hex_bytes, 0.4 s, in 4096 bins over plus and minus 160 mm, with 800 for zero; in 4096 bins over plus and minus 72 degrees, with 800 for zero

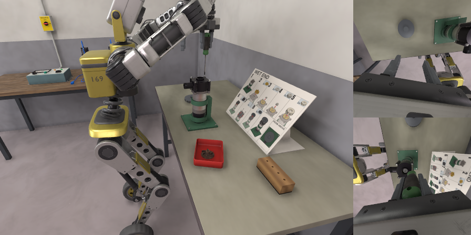R 142 158 991, 0 100 0, 92 0 40, 32. L 35 198 1194, 0 100 0, -14 0 -99, 58. Base. Camera 565, -1 49 87, 100 2 0

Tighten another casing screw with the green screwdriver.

7FD7F3800802801282CB3800800800800800800781800800800
